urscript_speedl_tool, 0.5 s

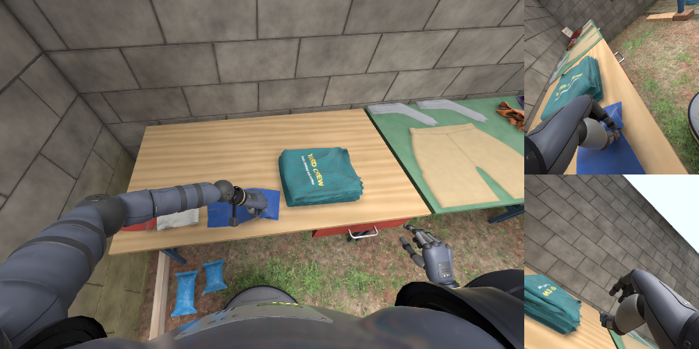R 437 605 200, -11 50 86, -6 -86 50, 21, tips 15 22 124, 15 73 125, 7 44 74, -10 40 66, -21 39 60. L -17 750 334, 2 100 1, -98 2 -21, 0, tips 14 -37 125, 17 -51 126, 7 -45 63, -10 -42 57, -22 -42 51. Base. Head -5 55. Camera 1596, 0 82 57, 100 0 0

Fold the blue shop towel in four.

speedl(in_tool([0.000, 0.000, 0.000, 0.00, 0.00, 0.00]), a=5) # right
rq_move(198) # right
set_thumb([0.000, 0.000, 0.000]) # right
set_index([0.000, 0.000, 0.000]) # right
set_middle([0.000, 0.000, 0.000]) # right
set_ring([0.000, 0.000, 0.000]) # right
set_little([0.000, 0.000, 0.000]) # right
speedl(in_tool([-0.001, 0.000, -0.010, 0.00, 0.00, 0.00]), a=5) # left
rq_move(255) # left
set_thumb([0.000, 0.000, 0.000]) # left
set_index([0.000, 0.000, 0.000]) # left
set_middle([0.000, 0.000, 0.000]) # left
set_ring([0.001, -0.003, -0.002]) # left
set_little([0.000, 0.000, 0.000]) # left
set_base([0.000, 0.000, 0.000])
set_head([0.00, 0.00])
